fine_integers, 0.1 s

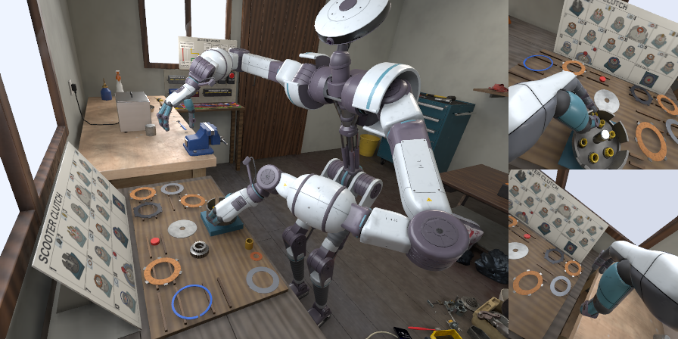R 600 -367 286, 0 1 -100, 100 0 0, 86, tips 22 5 153, 30 111 155, 6 112 154. L 614 19 79, 13 -69 -72, -90 -38 20, 0, tips 21 -43 153, 24 -72 155, 9 -55 81. Base. Camera 953 734 647, -51 -74 -44, -84 53 8
59987,-36700,28632,-22223,-22118,-104,8596,2170,491,15328,2985,11088,15475,584,11167,15437,61359,1929,7941,21232,-12902,6777,0,2149,-4318,15298,2425,-7220,15507,886,-5478,8145,0,0,0

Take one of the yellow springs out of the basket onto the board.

59991,-36699,28625,-22181,-22131,-112,8621,2184,494,15325,2987,11057,15472,580,11198,15435,61357,1929,8441,21228,-12902,6769,48,2190,-4823,15149,2508,-6651,15349,883,-5477,8130,1,-8,-1
